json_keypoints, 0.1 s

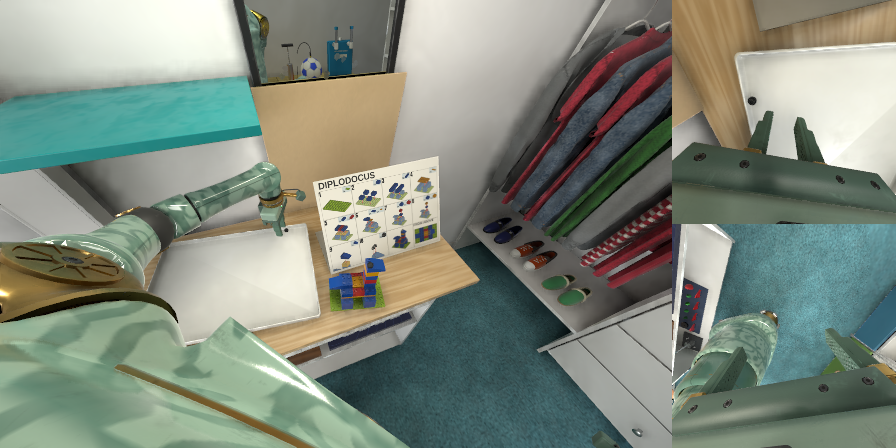R 246 -329 -4, 0 0 -100, 0 -100 0, 110. L 447 460 82, 0 -1 -100, -90 -44 0, 31. Base. Head 31 47. Camera 111 41 646, 58 35 -73, 51 -86 0
{"right": {"points": [246.5, -329.0, 115.7, 246.5, -264.0, -4.3, 246.5, -394.0, -4.3]}, "left": {"points": [447.1, 461.7, 202.3, 424.7, 449.4, 82.4, 470.0, 471.5, 82.2]}, "base": [0.0, 0.0, 0.000], "head": [0.540, 0.821]}

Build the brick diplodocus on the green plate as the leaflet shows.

{"right": {"points": [246.5, -329.2, 115.7, 246.4, -264.1, -4.2, 246.4, -394.1, -4.3]}, "left": {"points": [478.9, 486.6, 181.4, 459.1, 472.1, 61.3, 501.1, 500.1, 61.6]}, "base": [0.1, -0.1, 0.000], "head": [0.538, 0.821]}
